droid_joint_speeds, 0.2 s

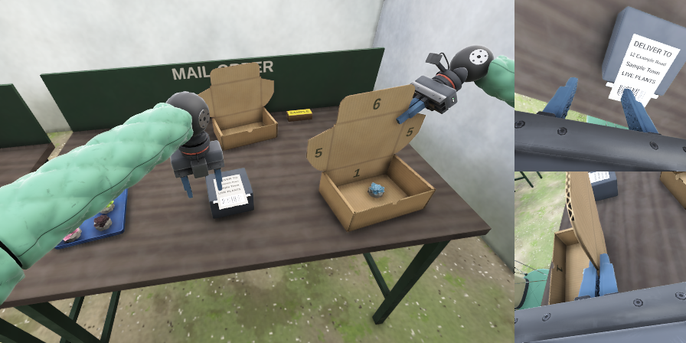R joints 90 47 -74 88 134 -73 -55, 848 -157 1032, -9 81 -58, 100 9 -3, 2. L joints 123 55 -120 97 108 -85 43, 795 391 945, 0 -1 -100, 10 -100 1, 63. Torso joints 470. Base. Camera 313 349 1416, 73 -14 -67, -21 -98 -3

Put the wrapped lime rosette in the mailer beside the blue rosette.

[0.00, 0.00, 0.00, 0.00, 0.00, 0.00, 0.00, 1.00, -0.06, 0.13, -0.04, -0.44, -0.06, -0.08, -0.53, 0.42, 0.004, 0.000, 0.000, 0.00]
